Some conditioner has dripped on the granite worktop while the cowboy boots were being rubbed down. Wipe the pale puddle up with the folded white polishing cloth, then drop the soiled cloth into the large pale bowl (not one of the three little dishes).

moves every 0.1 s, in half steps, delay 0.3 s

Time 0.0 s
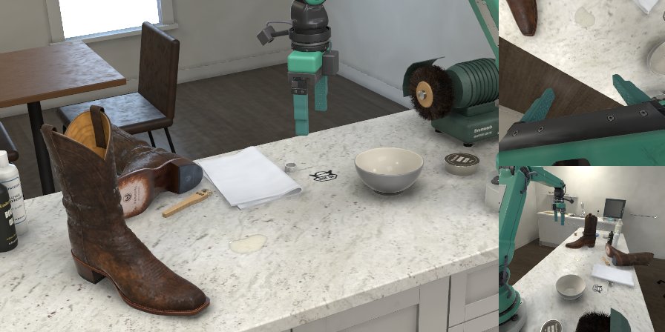C525 R519627572500600500534500594110

hold
R497504510500498500500
R491512523500494500500
R482526550500490500500
R473540580500484500500
R466552605500478500500
R463558619500474500500
R460562624500474500500
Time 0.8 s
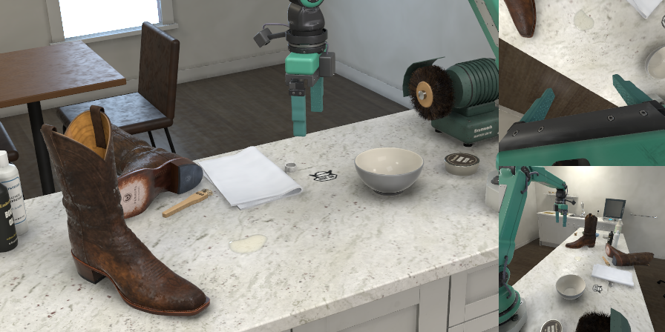C525 R518629576500600500530500595110

R460564626500474500500
R460564626500474500500
R460564626500472500500
R458562626500472500500
R458564626500472500500
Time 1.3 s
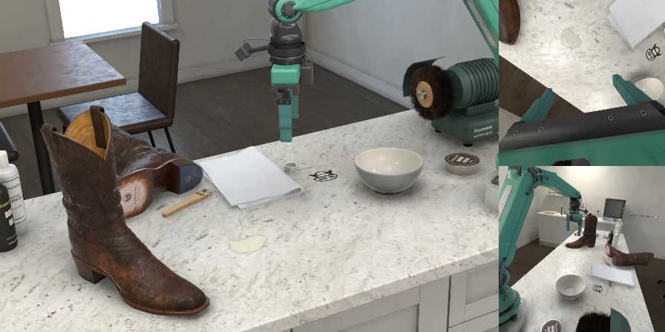C525 R510641600500600500513500599110

R458562626500474500500
R460562626500474502500
R460564626500474500500
R460564626500472500500
R460564626500472500500
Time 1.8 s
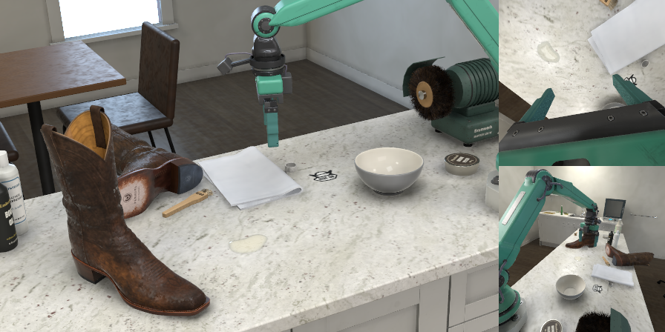C525 R501654626500600500494500600110

R460564626500474502500
R460562624500474502500
R461562620500474502500
R464552605500478500500
R473542584500482500500
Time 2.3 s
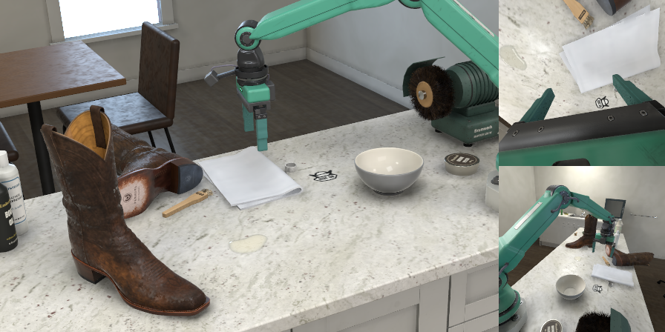C525 R493667651500600500475500597110

R482526554
R491514529
hold
hold
hold
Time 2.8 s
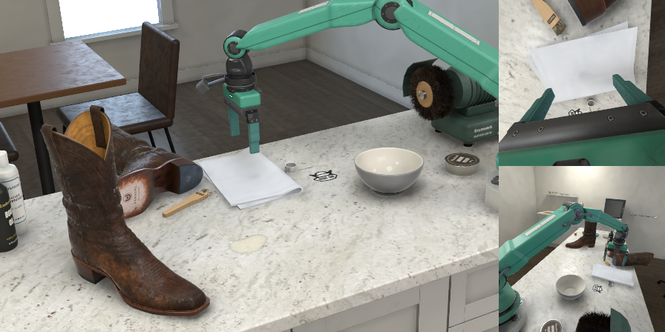C525 R487676669501600500463500593110

R500504500
R500518500
R500538500
R500568500
R500588500
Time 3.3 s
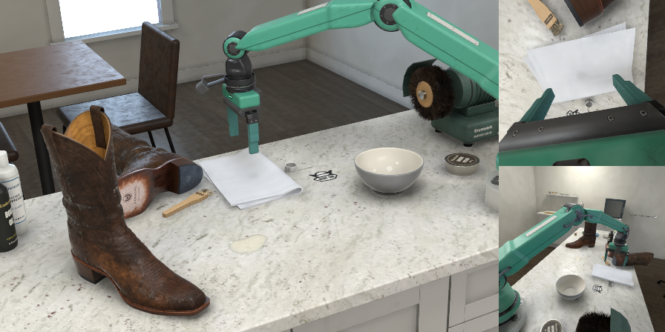C525 R487677670500600500462500593110

R500590500
R500578498
R500564500
R500552500
R500534500
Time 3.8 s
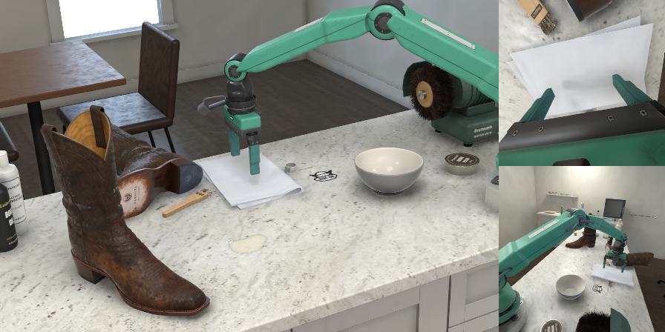C525 R487691670500600500463500593110

hold
hold
R502510500500498500500
hold
hold
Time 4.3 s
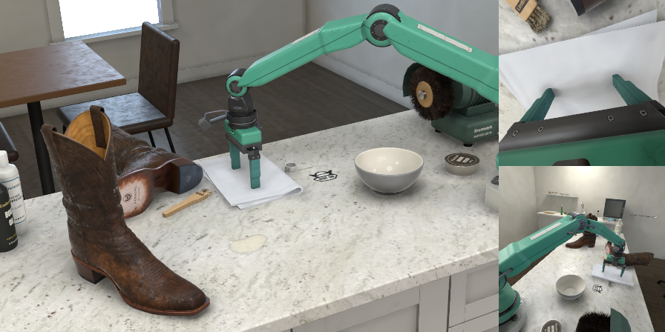C525 R487698670500600500463500593110

hold
R502510498500500500490
R502510498500500500490
R502510500500500500490
R502510500500500500490
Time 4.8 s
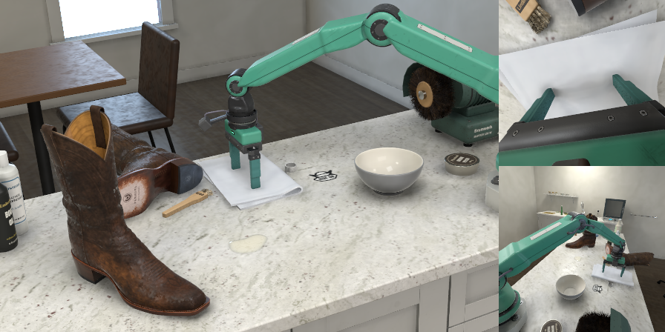C525 R487698670500600500462500593110

R502510500500500498490
R502510500500500498490
R502510498500500498490
R502510498500500500490
R502510498500500500490
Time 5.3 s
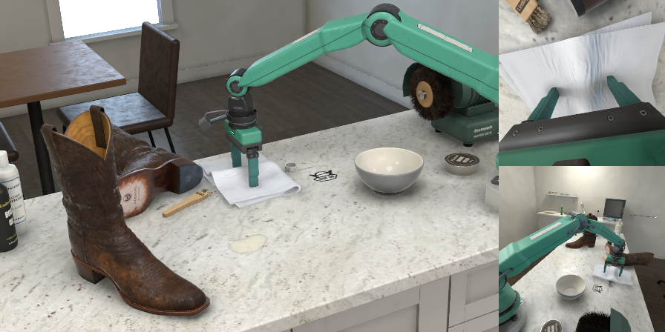C525 R487698670500600500462500593084

R502510498500500500490
R502510498500500498490
R504510500500500498490
R504510500500500498490
R504510500500500500490
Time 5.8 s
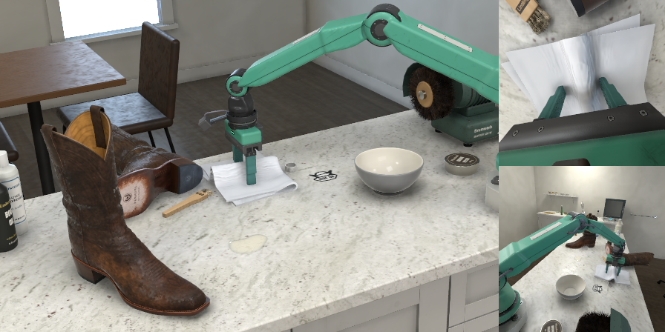C525 R486698670499600500462500593062

R504510498500500500490
R502510498500500500490
R502510498500500498490
R502510500500500498490
R502510500500500498490
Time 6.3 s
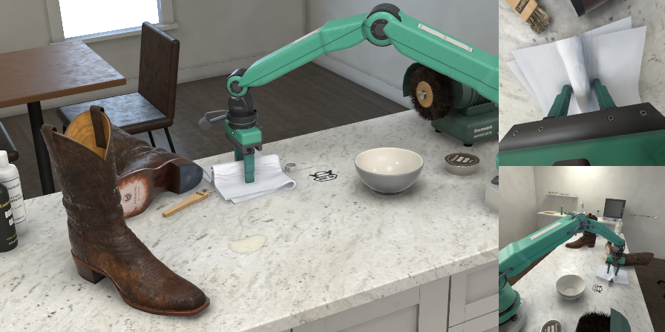C525 R487698670499600500462499593036

R504510500500500498490
R504510498500500498490
R504510498500500498491
R504510498500500498492
R504510498500500498495
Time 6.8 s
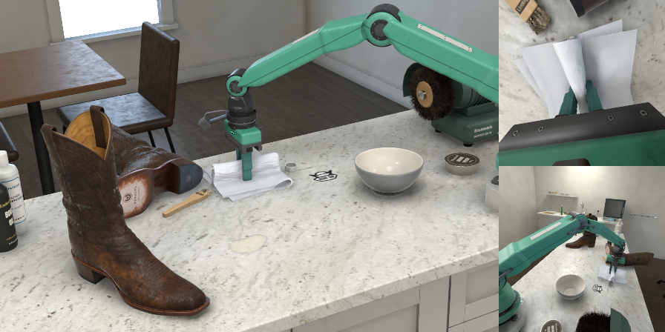C525 R486698670499600500462500593015

R504510498500500498495
R502510498500500500495
R502502498
R503488494
R501464490
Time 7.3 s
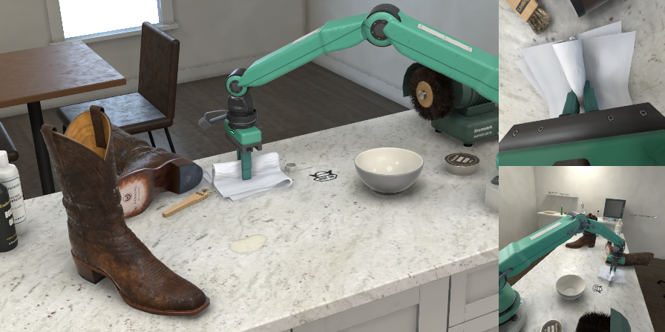C525 R486698670500600500462500593009

R500432484
R496402479500502500500
R495386473
R492388459
R491402439500504498500
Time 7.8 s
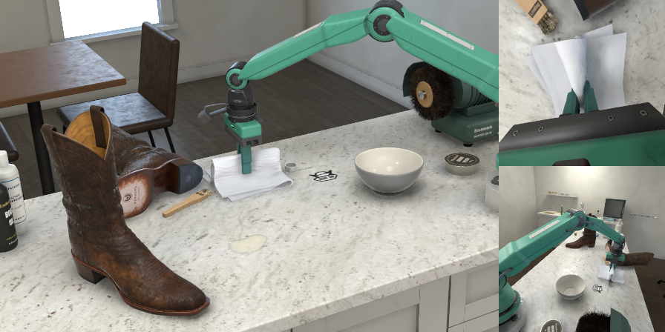C525 R487691668499600500462500593008

R487428414
R484458392500504498500
R481484377500504500500
R478500369500506500500
R478508369
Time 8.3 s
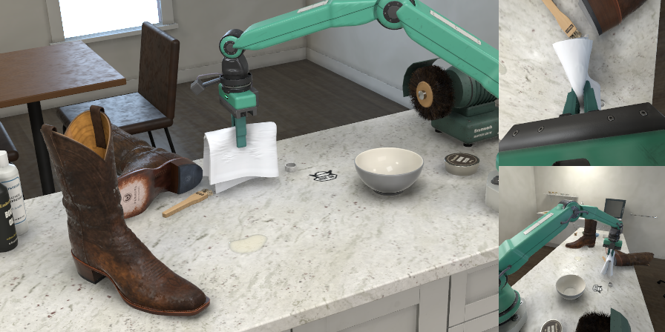C525 R485672657500600500464500593008

R480512373500504500500
R482510389500504500500
R487508414
R490506443
R495502469
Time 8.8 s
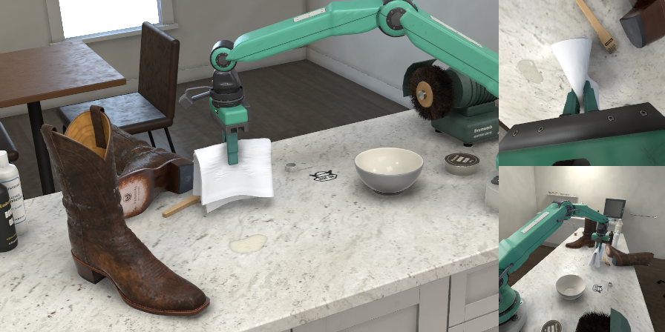C525 R481672631500600500467500594008

hold
hold
hold
hold
hold
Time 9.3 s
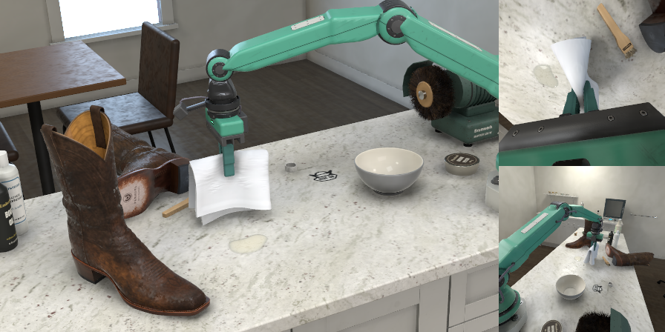C525 R479673622500600500468500595008

hold
R500500500500502500500
hold
hold
R503516494
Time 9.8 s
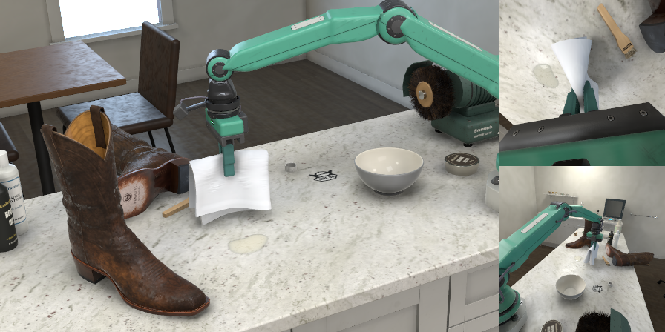C525 R479673622500600500468500595008

R506534485
R511554469
R517564458
R522568448
R524568446
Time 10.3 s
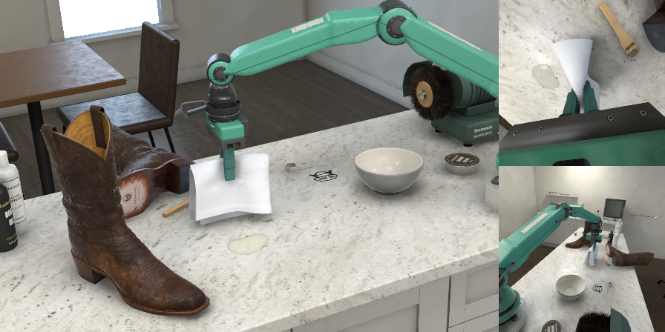C525 R480676621500600500469500595008

R524566442
R524564444
R524558442
R524550442
R522532442
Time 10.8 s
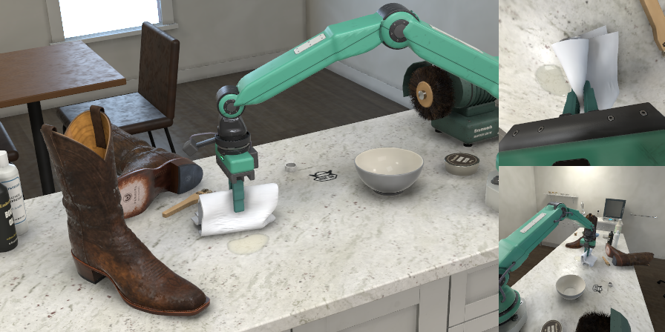C525 R484689610500600500469500595008

R520518446
R520508448
R520506448
R520504448
R520504448
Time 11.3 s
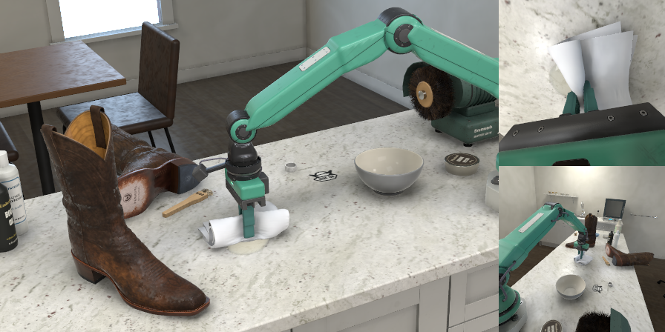C525 R488696599500600500469500595008

R520506448
R520506446
R520506446
R520504446
R520504448
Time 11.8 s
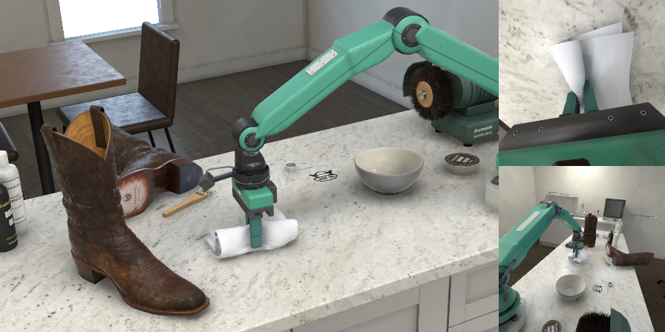C525 R492697589500600500469500595008

R516504449
R502506460
R487506472
R476506499
R474504521
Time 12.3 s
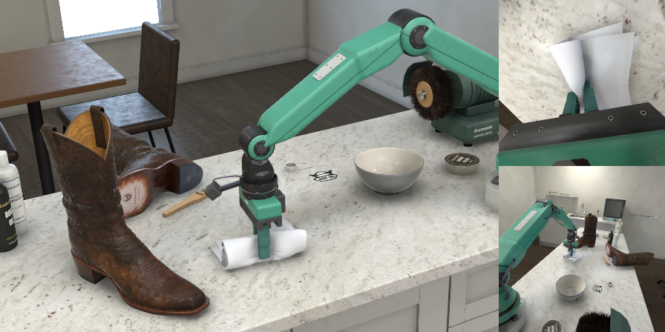C525 R495696578500600500469500595008

R476504540
R478504550
R482504554
R482504556
R483504559
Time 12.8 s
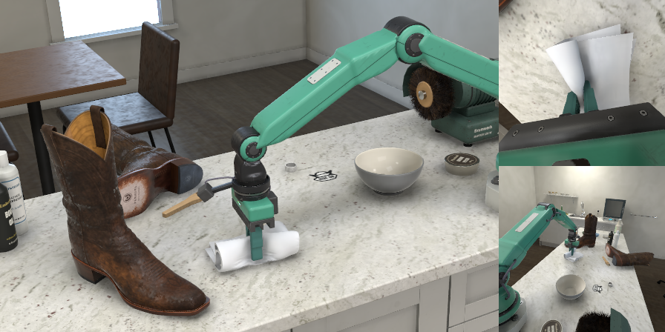C525 R491697579500600500469500595008

R484504557
R483504559
R484504557
R488504555
R497504546
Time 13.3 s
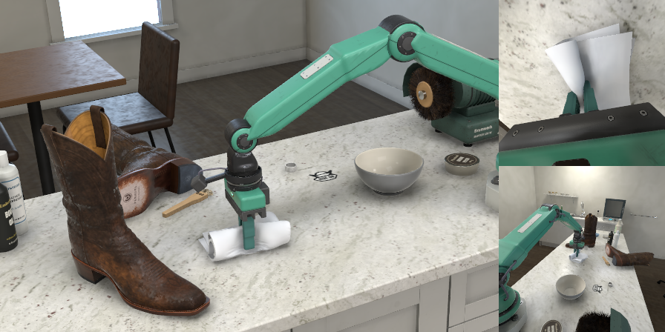C525 R488697590500600500469500595008

R509504525
R518504502
R523504478
R522504462
R519504452
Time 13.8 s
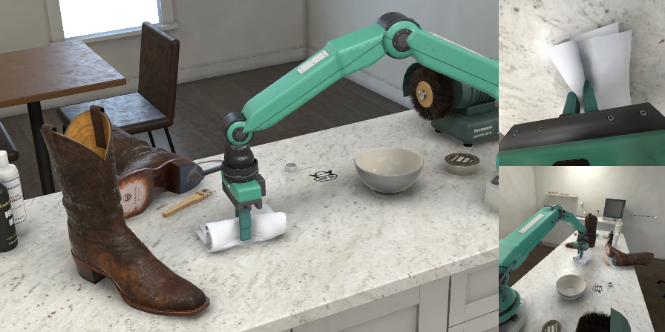C525 R486697598499600500469500595008

R518504448
R518504446
R518504446
R516504445
R516504447
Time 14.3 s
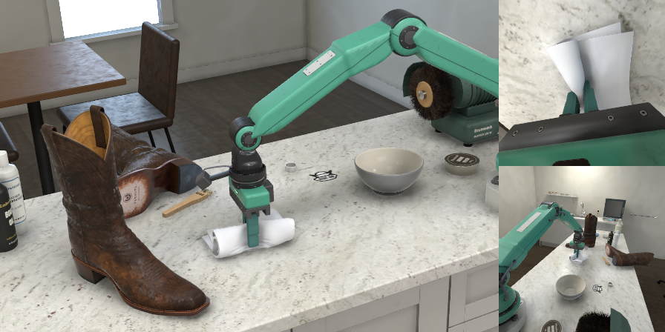C525 R490697590500600500469500595008

R516504447
R518502448
R518496446
R520482448
R519448458
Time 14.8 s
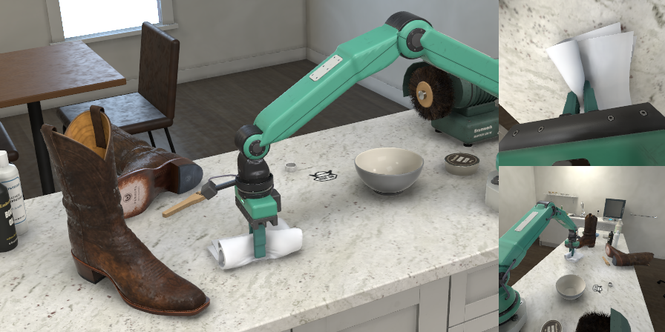C525 R493697579500600500469500595008

R517410470
R520382480
R524370487
R533368494
R538374502
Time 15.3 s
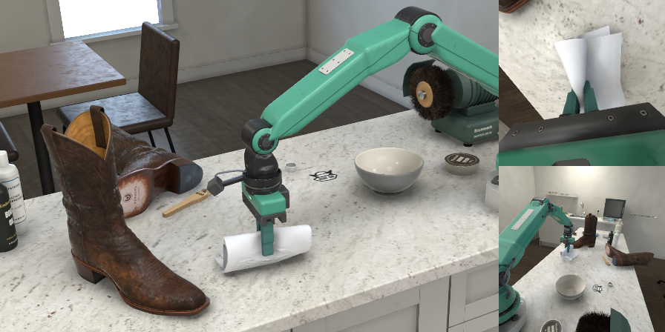C525 R497688571500600500469500595008

R538396506
R531422507
R520454504
hold
hold
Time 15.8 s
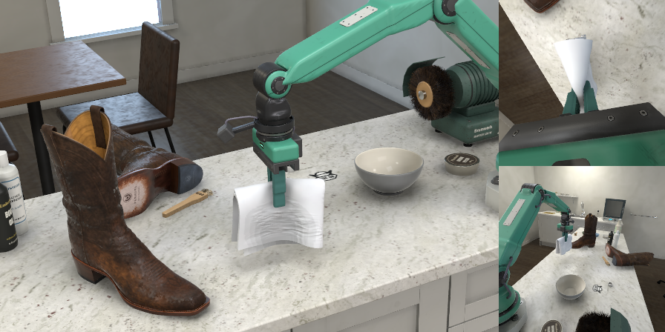C525 R504663570500600500469500595008

hold
hold
hold
hold
hold
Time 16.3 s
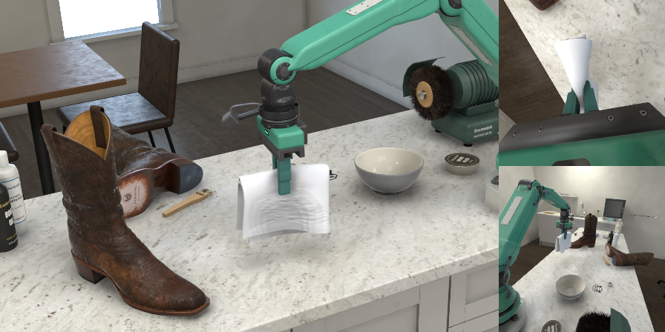C525 R505659570500600500469500595008

hold
hold
hold
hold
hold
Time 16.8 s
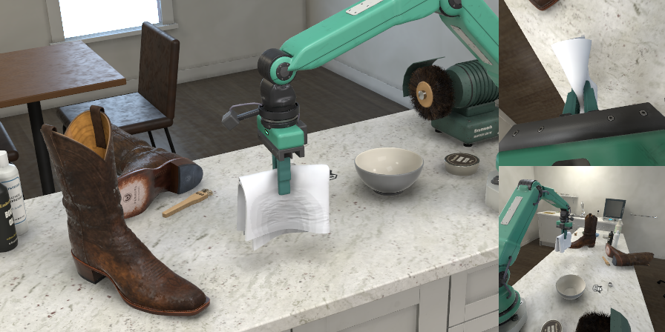C525 R505659570500600500469500595008

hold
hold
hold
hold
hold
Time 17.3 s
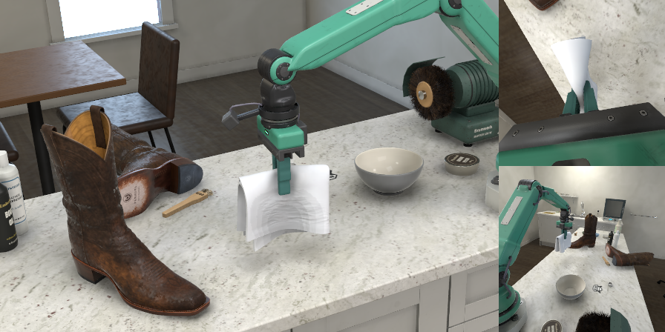C525 R505659570500600500469500595008

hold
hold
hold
R513498513
R527498529
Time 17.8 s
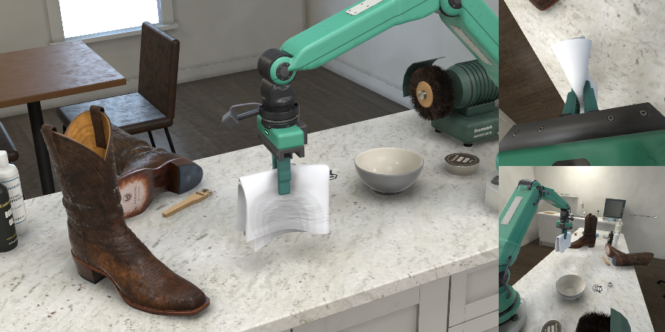C525 R505659570500600500469500595008

R552496556
R574496577
R590496594
R599496603
R603496608
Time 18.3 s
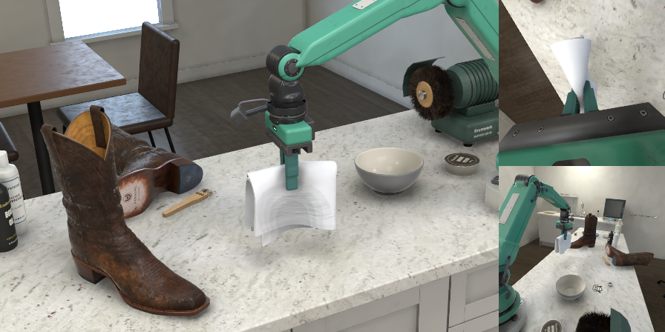C525 R510659576500600500469500595008

R605496608
R605496606
R605496606
R603496606
R603496608
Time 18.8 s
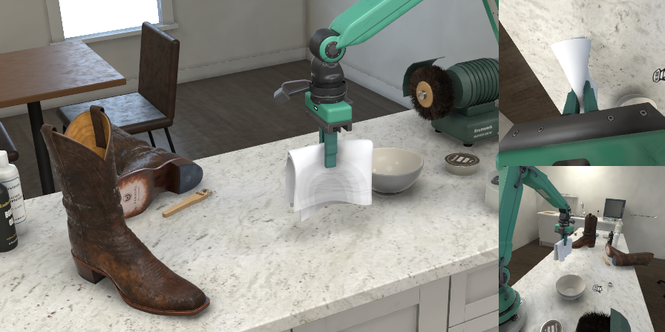C525 R530658597500600500469500595008

R603496608
R603496608
R601496604
R596496599
R580496581
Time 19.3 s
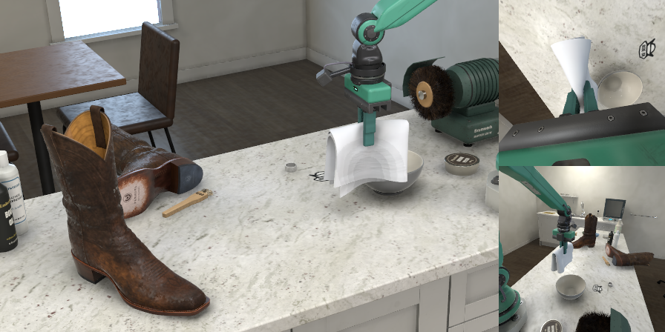C525 R551657618500600500469500595008

R560496561
R536496536
hold
hold
R500500502
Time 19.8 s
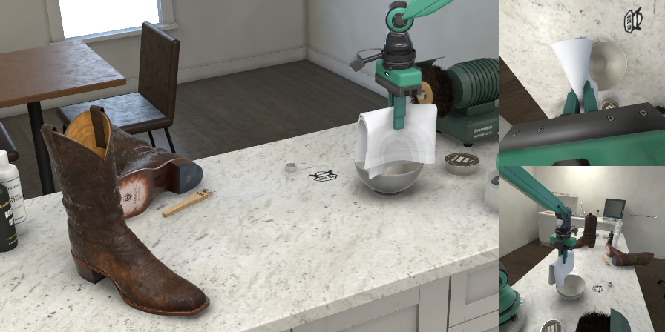C525 R568657635500600500469500595008

hold
hold
hold
hold
hold
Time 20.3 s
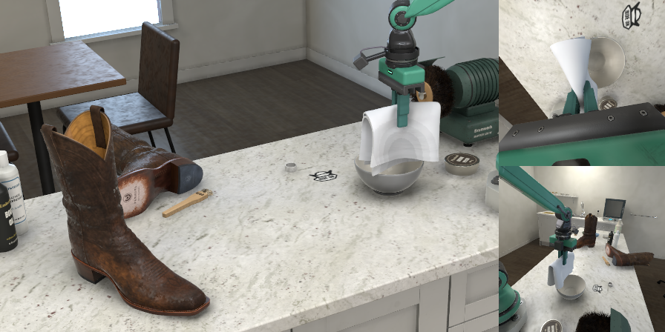C525 R569657637500600500469500595008

hold
hold
R500514504
R499532508
R496560514
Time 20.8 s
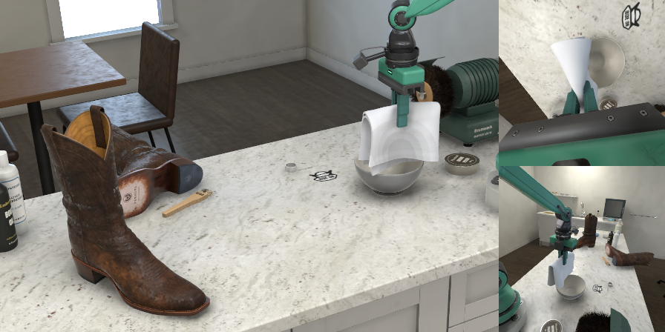C525 R569657637500600500469500595008

R494580519
R491590529
R488590539
R485582547
R485578549
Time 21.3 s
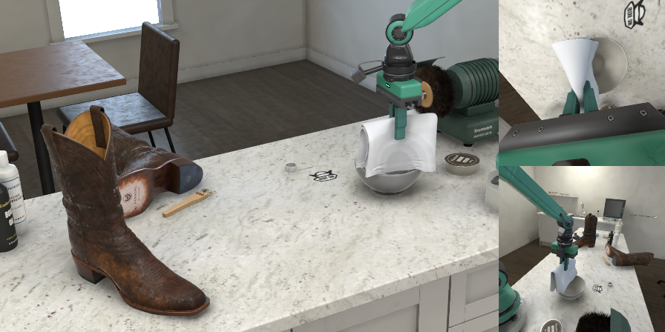C525 R568666639500600500469500595008

R487572541
R491568529
R494560515
R499550506
R500532502
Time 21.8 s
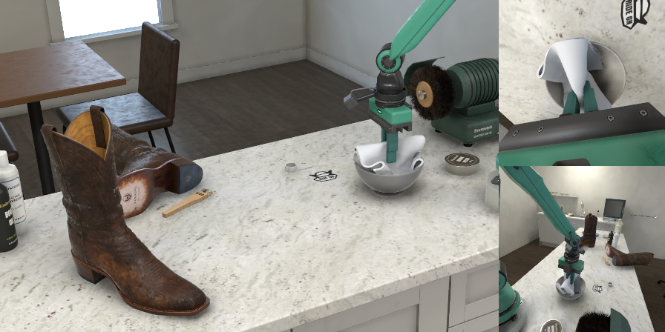C525 R565683648500600500469500595008

hold
hold
hold
hold
hold
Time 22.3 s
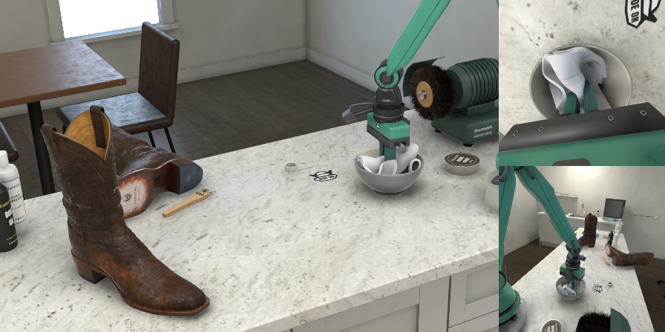C525 R565690649500600500469500595008

R500500500500500500540
R500500500500500500540
R500500500500500500540
R500500500500500500540
R500500500500500500520
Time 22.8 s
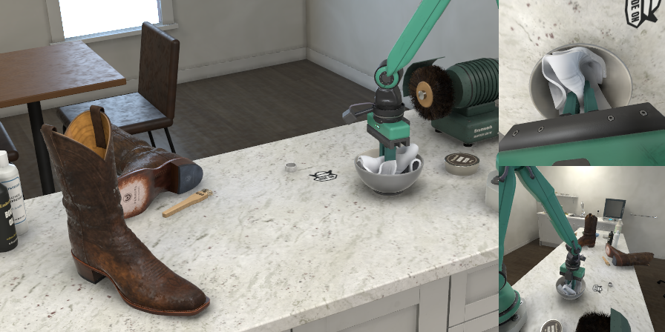C525 R565690649500600500469500595010

hold
hold
hold
R500494500
R500480500
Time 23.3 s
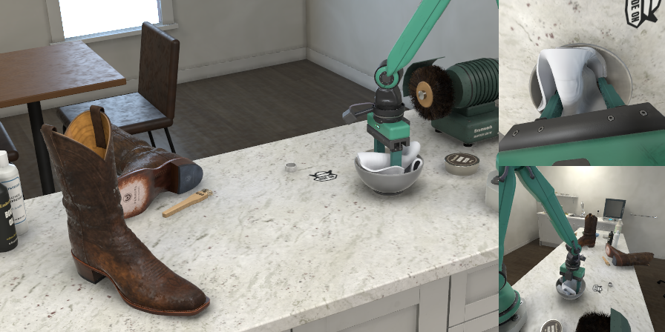C525 R565690649500600500469500595060

R500454500
R500426500
R500400500
R500384500
R500378500
